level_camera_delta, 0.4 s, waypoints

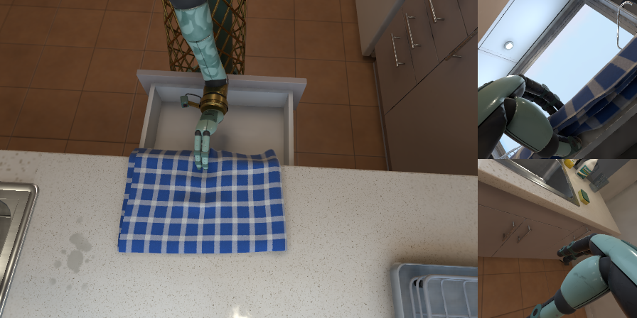R -458 414 560, 0 100 0, -74 0 -67, 81, tips 13 -10 103, 18 89 104, 3 90 105. L -70 560 192, -5 53 -84, 3 85 53, 38, tips 13 -12 104, 18 -61 105, 4 -63 105. Camera 1457, 1 94 34, 100 -1 0

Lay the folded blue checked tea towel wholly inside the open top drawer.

R500500502 L500499501500500500463t502475495i499514497m500508498
